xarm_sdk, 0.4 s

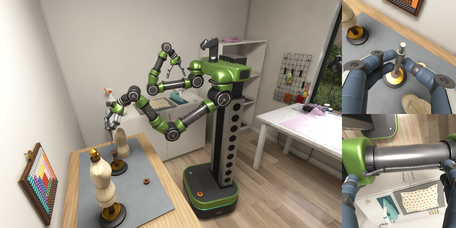R 252 -230 1283, 0 0 -100, 100 0 0, 126, tips 0 -75 146, 12 74 147, -12 74 147. L 766 280 1151, 52 47 -72, 67 -74 0, 10, tips 0 13 144, 12 -13 146, -12 -14 147. Base. Camera 575 1137 1599, -17 -89 -43, -98 21 -5
right.set_servo_cartesian([251.8, -229.6, 1282.8, -179.9, 0.1, 90.0])
right.set_gripper_position(850)
right.move_thumb(0.0, -74.8, 145.6)
right.move_index(11.5, 73.6, 146.7)
right.move_middle(-11.5, 73.6, 146.7)
left.set_servo_cartesian([765.7, 279.8, 1150.9, 179.9, -44.2, 42.2])
left.set_gripper_position(64)
left.move_thumb(0.0, 13.1, 144.0)
left.move_index(11.5, -13.0, 146.0)
left.move_middle(-11.5, -14.0, 146.6)
base.move(0.0, 0.0, 0.0)

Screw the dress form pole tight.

right.set_servo_cartesian([251.7, -229.8, 1282.7, -179.9, 0.0, 90.0])
left.set_servo_cartesian([769.5, 278.5, 1152.1, 179.9, -45.1, 90.1])
left.set_gripper_position(93)
left.move_thumb(0.0, 16.2, 145.6)
left.move_index(11.5, -14.3, 146.7)
left.move_middle(-11.5, -14.2, 146.6)
base.move(0.0, 0.1, 0.0)
